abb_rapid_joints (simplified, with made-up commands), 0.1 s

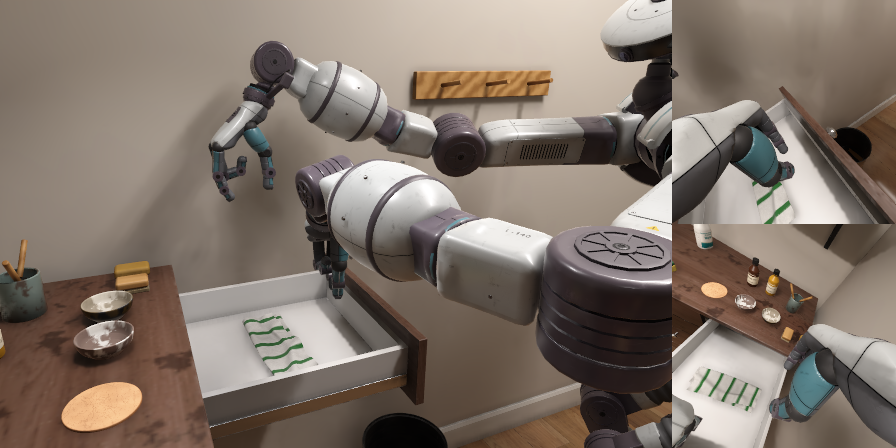R joints 116 -22 -23 37 29 -93 -3, 895 277 1048, -20 -7 -98, 72 66 -20, 38, tips 21 18 153, 21 98 155, 9 54 92. L joints 103 69 -69 107 97 -62 -16, 693 304 875, -9 -1 -100, -62 79 5, 8, tips 22 -38 154, 24 -78 155, 9 -55 93. Torso joints 332. Camera 362 1091 1275, 37 -88 -31, -92 -38 -1
T_ROB_R: MoveAbsJ [116.2,-21.6,-22.9,36.9,29.5,-92.6,-3.4], v10, fine, tool0;
T_ROB_R: g_MoveTo 38.0;
T_ROB_R: Set_thumb [21.0,17.8,153.1];
T_ROB_R: Set_index [21.2,98.3,154.7];
T_ROB_R: Set_middle [8.8,54.1,92.5];
T_ROB_L: MoveAbsJ [103.0,68.9,-69.1,107.5,96.8,-61.7,-16.4], v10, fine, tool0;
T_ROB_L: g_MoveTo 7.7;
T_ROB_L: Set_thumb [21.6,-38.5,153.6];
T_ROB_L: Set_index [23.7,-78.3,155.0];
T_ROB_L: Set_middle [8.9,-54.9,92.8];
Set_torso [332.1];

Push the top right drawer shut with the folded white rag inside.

T_ROB_R: MoveAbsJ [116.1,-21.6,-22.9,36.9,29.5,-92.6,-3.4], v10, fine, tool0;
T_ROB_R: g_MoveTo 37.5;
T_ROB_R: Set_index [21.2,97.4,155.0];
T_ROB_R: Set_middle [8.8,54.5,92.2];
T_ROB_L: MoveAbsJ [101.9,71.4,-69.1,117.6,91.4,-59.9,-11.3], v500, fine, tool0;
T_ROB_L: g_MoveTo 7.5;
T_ROB_L: Set_thumb [21.7,-38.6,153.6];
T_ROB_L: Set_index [23.9,-77.9,155.5];
T_ROB_L: Set_middle [8.9,-54.9,92.9];
